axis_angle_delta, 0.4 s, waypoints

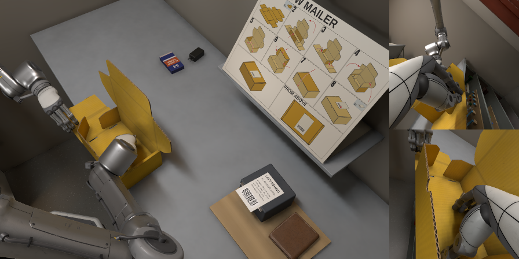R 441 -43 807, -2 2 -100, 49 87 1, 86, tips 10 -1 133, 25 100 136, 6 102 134, -11 103 131. L 344 172 828, 24 -57 -79, 4 82 -58, 0, tips 18 -45 134, 25 -56 136, 7 -53 135, -11 -55 131. Base. Camera 312 -652 1772, 32 49 -81, 82 -57 -2

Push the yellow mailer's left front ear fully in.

right position: -0.1 -0.2 -1.0; rotation: -0.52 0.82 -0.26 0.7; gripper: 8.5; thumb: 0.0 0.3 0.0; index: 0.0 0.1 0.0; middle: 0.0 0.0 0.1; ring: 0.0 0.0 0.0
left position: 5.0 -4.5 0.1; rotation: 0.10 0.99 0.01 12.7; thumb: 0.0 -0.3 0.0; index: 0.0 0.3 -0.1; middle: 0.0 0.0 0.0; ring: 0.0 0.0 0.0
base: -0.1 0.0 0.0
